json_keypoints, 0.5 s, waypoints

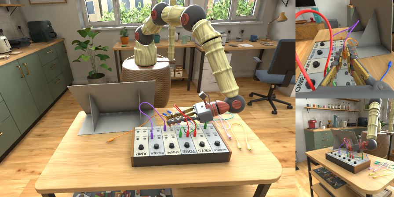R 584 102 116, -12 -93 -34, -99 12 0, 10. Base. Camera 1210 -8 576, -88 1 -48, 3 100 -4
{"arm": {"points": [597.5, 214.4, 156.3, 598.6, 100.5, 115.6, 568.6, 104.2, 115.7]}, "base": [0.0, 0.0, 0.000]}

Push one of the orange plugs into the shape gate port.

{"arm": {"points": [597.0, 215.4, 156.1, 596.3, 101.7, 115.6, 569.8, 104.9, 115.7]}, "base": [0.0, 0.8, 0.000]}
